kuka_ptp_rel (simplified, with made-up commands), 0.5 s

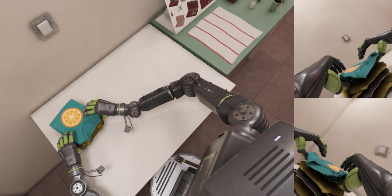R joints 49 30 -79 78 98 28 -36, 630 -31 95, 70 47 -53, 48 24 84, 35, tips 15 22 124, 21 72 125, 4 72 125, -13 72 121, -28 74 110. L joints 21 10 -9 75 104 -31 -86, 630 94 95, 65 -54 -53, -45 29 -84, 35, tips 15 -22 124, 21 -72 126, 4 -72 125, -13 -72 121, -28 -75 109. Torso joints 434. Base. Camera 207 69 942, 24 -34 -91, -86 -50 -4

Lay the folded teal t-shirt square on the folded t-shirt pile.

R: PTP_REL {A1 -0.94, A2 2.79, A3 0.22, A4 2.81, A5 -0.42, A6 0.30, A7 0.24}
R: GRIP(37.9)
R: SET_index({index_x 0.1, index_y 1.1, index_z 0.0})
R: SET_middle({middle_x -0.1, middle_y 1.0, middle_z 0.1})
R: SET_ring({ring_x -0.1, ring_y 1.3, ring_z 0.1})
L: PTP_REL {A1 -1.73, A2 1.58, A3 0.96, A4 2.11, A5 0.42, A6 -0.85, A7 0.80}
L: GRIP(40.4)
L: SET_thumb({thumb_x -0.9, thumb_y 2.2, thumb_z -0.8})
L: SET_index({index_x 0.0, index_y -1.1, index_z -1.0})
L: SET_little({little_x 0.1, little_y -0.9, little_z 0.2})
